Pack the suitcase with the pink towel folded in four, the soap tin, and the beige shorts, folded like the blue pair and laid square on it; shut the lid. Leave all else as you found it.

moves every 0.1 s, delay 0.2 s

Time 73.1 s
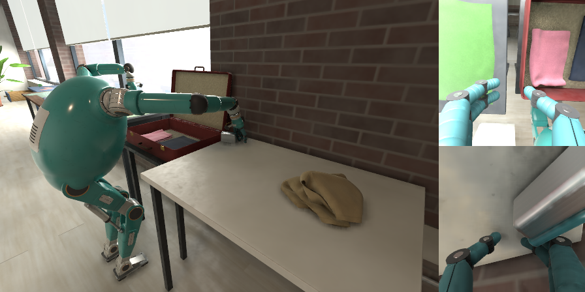C522 R535610548531594515458500591027t500475646i512519647m488520647e476545478 L346574635500600500573500431039t500528646i512473647m488473647e271519631

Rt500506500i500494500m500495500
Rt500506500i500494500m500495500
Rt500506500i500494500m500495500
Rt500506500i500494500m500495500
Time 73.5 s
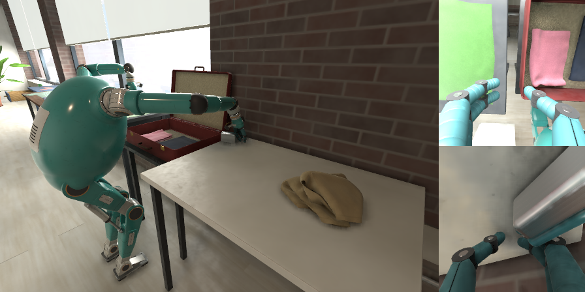C522 R535610548531594515458500591014t500482646i512513647m488515647e476545478 L346574635500600500573500431039t500528646i512473647m488473647e271519631

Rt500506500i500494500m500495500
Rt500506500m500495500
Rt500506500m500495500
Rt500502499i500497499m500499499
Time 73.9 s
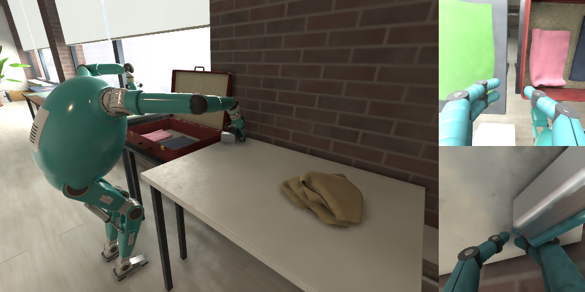C522 R535610548531594515458500591001t500489646i512506647m488509647e476545478 L346574635500600500573500431039t500528646i512473647m488473647e271519631

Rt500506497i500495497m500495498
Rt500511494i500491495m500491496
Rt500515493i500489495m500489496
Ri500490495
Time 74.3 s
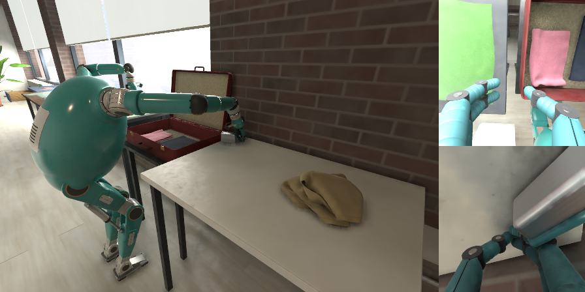C522 R535610548531594515458500591000t500495644i512503646m488504645e476545478 L346574635500600500573500431039t500528646i512473647m488473647e271519631

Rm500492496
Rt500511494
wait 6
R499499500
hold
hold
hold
